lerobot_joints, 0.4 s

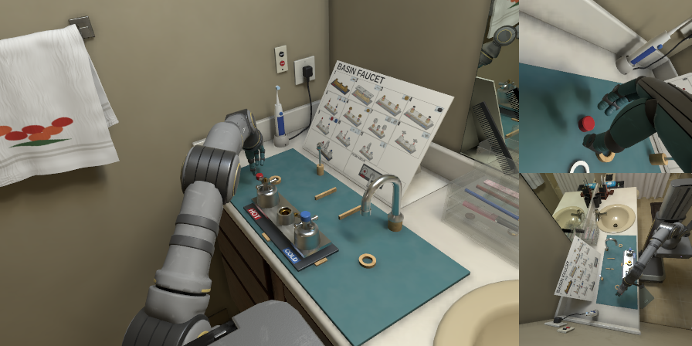R joints 50 48 20 61 -27 38 20, 546 -392 57, -1 1 -100, 71 -71 -1, 38, tips 13 14 105, 20 63 105, 5 65 105. Torso joints 451. Base. Camera -302 -14 630, 77 -35 -54, -47 -87 -11
{"j1.pos": 49.8, "j2.pos": 47.8, "j3.pos": 19.5, "j4.pos": 61.0, "j5.pos": -27.4, "j6.pos": 38.3, "j7.pos": 20.3, "grip.pos": 47, "thumb_x.pos": 12.7, "thumb_y.pos": 13.9, "thumb_z.pos": 104.9, "index_x.pos": 19.7, "index_y.pos": 63.5, "index_z.pos": 105.4, "middle_x.pos": 5.2, "middle_y.pos": 65.0, "middle_z.pos": 105.1, "t1.pos": 450.7, "forward.pos": 0.0, "left.pos": 0.0, "turn_left.pos": 0.0}

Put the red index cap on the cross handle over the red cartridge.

{"j1.pos": 49.1, "j2.pos": 50.4, "j3.pos": 19.0, "j4.pos": 57.3, "j5.pos": -27.6, "j6.pos": 38.7, "j7.pos": 20.1, "grip.pos": 36, "thumb_x.pos": 12.7, "thumb_y.pos": 15.9, "thumb_z.pos": 104.9, "index_x.pos": 19.7, "index_y.pos": 61.3, "index_z.pos": 105.4, "middle_x.pos": 5.4, "middle_y.pos": 61.5, "middle_z.pos": 105.1, "t1.pos": 450.7, "forward.pos": -0.2, "left.pos": -0.1, "turn_left.pos": 0.0}
